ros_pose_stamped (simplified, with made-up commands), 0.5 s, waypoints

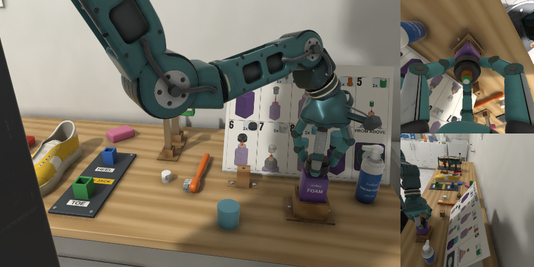R 384 -369 128, 0 0 -100, -36 93 0, 48, tips 0 -33 152, 29 17 152, -26 15 152. Base. Camera -249 -270 482, 88 21 -44, 23 -97 -1
pose: {position: {x: 0.3838, y: -0.3686, z: 0.1282}, orientation: {x: -0.182, y: 0.983, z: 0.000, w: 0.001}}
gripper: {position: 0.0479}
thumb: {thumb_x: 0.0000, thumb_y: -0.0331, thumb_z: 0.1523}
index: {index_x: 0.0286, index_y: 0.0165, index_z: 0.1521}
middle: {middle_x: -0.0265, middle_y: 0.0153, middle_z: 0.1521}
base: {forward: 0.0000, left: 0.0000, turn_left: 0.000}

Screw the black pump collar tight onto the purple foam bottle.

pose: {position: {x: 0.3832, y: -0.3686, z: 0.1269}, orientation: {x: 0.034, y: 0.999, z: 0.002, w: -0.001}}
gripper: {position: 0.0280}
thumb: {thumb_x: 0.0000, thumb_y: -0.0181, thumb_z: 0.1467}
index: {index_x: 0.0088, index_y: 0.0050, index_z: 0.1439}
middle: {middle_x: -0.0075, middle_y: 0.0037, middle_z: 0.1438}
base: {forward: 0.0001, left: 0.0000, turn_left: 0.000}
